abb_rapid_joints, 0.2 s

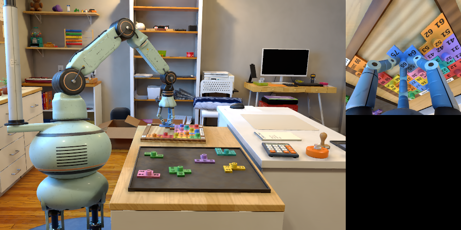R joints 72 41 96 15 41 12, 136 -510 785, 0 1 -100, -8 -100 -1, 16, tips 0 -17 146, 15 9 146, -13 7 146. Torso joints 190. Base. Camera -1521 -6 1197, 93 -30 -21, -30 -95 2
MoveAbsJ [71.5,41.0,95.7,15.5,41.4,11.8], vmax, fine, tool0;
g_MoveTo 16.3;
Set_thumb [0.0,-16.5,146.0];
Set_index [14.9,8.6,146.3];
Set_middle [-12.8,7.4,146.2];
Set_torso [190.5];
Set_base [0.0,0.0,0.0];

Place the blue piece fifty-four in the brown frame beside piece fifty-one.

MoveAbsJ [72.0,40.6,97.3,17.8,39.6,9.7], vmax, fine, tool0;
g_MoveTo 1.3;
Set_thumb [0.0,-10.8,143.4];
Set_index [7.5,4.0,142.8];
Set_middle [-6.0,3.4,142.1];
